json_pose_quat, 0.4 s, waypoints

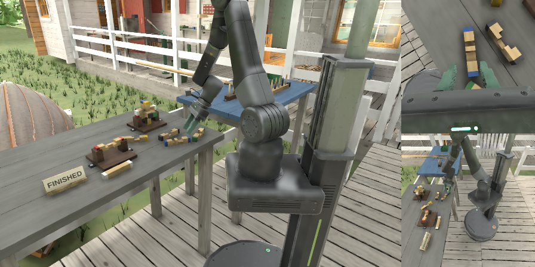R 338 -279 909, 51 20 -84, 38 -92 2, 44. Base. Camera 231 778 1404, 4 -90 -44, -100 -5 0
{"arm": {"position": [0.338, -0.279, 0.909], "rotation": [0.048, -0.939, -0.190, -0.281], "gripper": 0.044}, "base": [0.000, 0.000, 0.000]}

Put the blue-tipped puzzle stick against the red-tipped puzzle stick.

{"arm": {"position": [0.341, -0.287, 0.876], "rotation": [0.057, -0.939, -0.205, -0.269]}}
